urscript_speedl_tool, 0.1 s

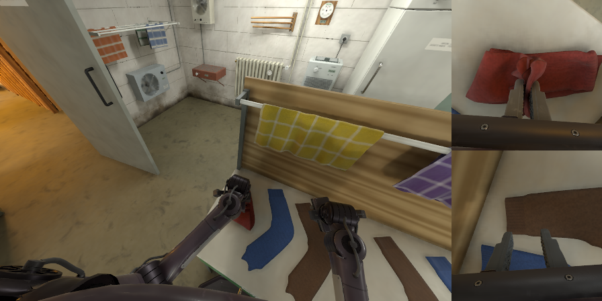R 368 624 258, 20 90 39, 10 38 -92, 36. L 64 659 317, 9 98 16, 9 -17 98, 8. Base. Head 9 45. Camera 1524, 0 70 71, 100 0 0

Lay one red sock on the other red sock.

speedl(in_tool([0.000, 0.000, 0.000, 0.00, 0.00, 0.00]), a=5) # right
rq_move(171) # right
speedl(in_tool([0.000, 0.040, 0.098, 0.00, -0.02, -0.34]), a=5) # left
rq_move(242) # left
set_base([0.000, 0.000, 0.00])
set_head([0.00, 0.00])
